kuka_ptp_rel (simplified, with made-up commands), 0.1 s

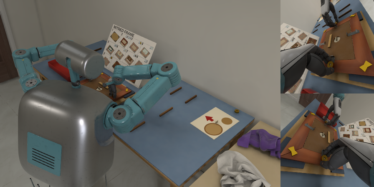R joints 131 25 -107 124 70 -52 64, 470 10 53, -1 -1 -100, 70 72 -1, 25, tips 16 26 124, 24 66 125, 7 67 125. L joints 119 60 -99 94 121 -63 -47, 564 254 52, -1 1 -100, -27 96 1, 24, tips 15 -27 125, 24 -66 126, 6 -66 125. Torso joints 125. Base. Camera -614 -684 973, 73 35 -58, 44 -90 0

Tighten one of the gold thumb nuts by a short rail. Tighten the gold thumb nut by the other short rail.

R: PTP_REL {A1 -1.18, A2 0.92, A3 0.54, A4 -2.54, A5 8.19, A6 2.75, A7 -15.67}
R: GRIP(24.7)
L: PTP_REL {A1 1.63, A2 1.47, A3 -1.52, A4 4.16, A5 -6.93, A6 3.08, A7 12.54}
L: GRIP(25.0)
